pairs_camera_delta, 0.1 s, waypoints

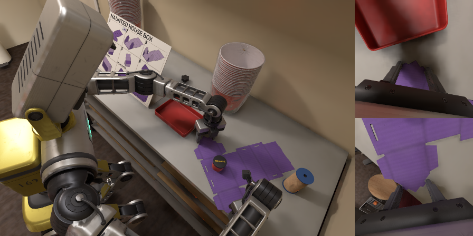R 211 324 661, -6 62 78, 95 -19 23, 61. L 121 87 841, -7 62 79, 95 -19 23, 61. Base. Camera 716, 6 -62 -78

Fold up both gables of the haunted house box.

R: position x=+0 y=+0 z=+2 rotation rx=+0.2 ry=-0.4 rz=+0.1 grip=-3 | L: position x=+1 y=+1 z=+0 rotation rx=-0.1 ry=-0.2 rz=-0.3 grip=-2 | base forward=+0 left=+0 turn_left=+0.0
